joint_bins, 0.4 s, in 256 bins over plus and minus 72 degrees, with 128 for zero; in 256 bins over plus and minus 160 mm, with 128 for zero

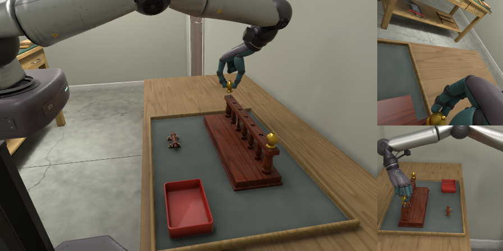R joints 6 76 45 34 -11 96 -117, 639 146 1009, 0 0 -100, -69 73 0, 17, tips 15 32 123, 24 63 125, 6 65 125, -10 43 56, -22 42 51. Torso joints 781. Base. Camera 393 -568 1265, 13 87 -48, 99 -16 -2

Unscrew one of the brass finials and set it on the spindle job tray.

129 126 128 131 129 125 131 6 129 128 129 128 128 128 128 128 128 128 128 128 128 128 128 128 128 128 128
